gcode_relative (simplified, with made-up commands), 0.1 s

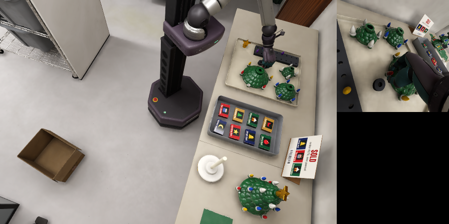R 391 373 888, 0 0 -100, 97 -26 0, 10, tips 15 29 124, 16 64 125, 7 45 64, -10 41 57, -22 42 51. Base. Camera 666 -672 1953, -31 28 -91, 58 81 5

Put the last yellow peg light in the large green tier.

G91 G1 X-10.2 Y15.8 Z7.6 A0.0 B0.0 C0.0 S11.4
M100 (index) -0.2 1.1 0.0
M100 (middle) 0.0 0.0 -2.2
M100 (little) -1.1 -0.3 -0.8
